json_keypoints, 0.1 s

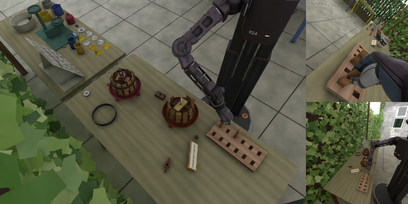R 420 -14 97, 0 0 -100, 34 94 0, 8, tips 12 29 105, 20 50 105, 5 50 105, -8 34 55, -18 32 49. Base. Camera 1018 -85 1082, -47 -28 -83, -42 91 -7
{"arm": {"points": [420.2, -14.4, 216.7, 415.5, -27.6, 96.7, 424.9, -1.3, 96.7], "thumb": [12.5, 29.3, 104.6], "index": [20.0, 49.7, 105.3], "middle": [5.2, 49.7, 105.4], "ring": [-8.0, 33.5, 55.0], "little": [-17.7, 32.3, 49.4]}, "base": [0.0, 0.0, 0.000]}

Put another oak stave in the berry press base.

{"arm": {"points": [420.2, -14.5, 216.3, 417.0, -23.8, 96.3, 423.7, -5.0, 96.4], "thumb": [12.5, 34.3, 104.6], "index": [20.0, 44.7, 105.3], "middle": [5.2, 44.7, 105.4], "ring": [-8.0, 33.5, 54.3], "little": [-17.4, 32.3, 49.2]}}
